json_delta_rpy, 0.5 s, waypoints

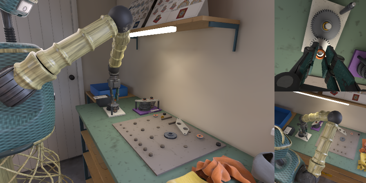R 600 164 128, 0 1 -100, 100 -3 -1, 20. Base. Camera 235 -998 499, 42 87 -26, 90 -43 0

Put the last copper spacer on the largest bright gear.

{"arm": {"position": {"x": -0.9, "y": -1.8, "z": -5.0}, "rotation": {"roll": -0.1, "pitch": -0.5, "yaw": 0.0}, "grip": 0.00}}
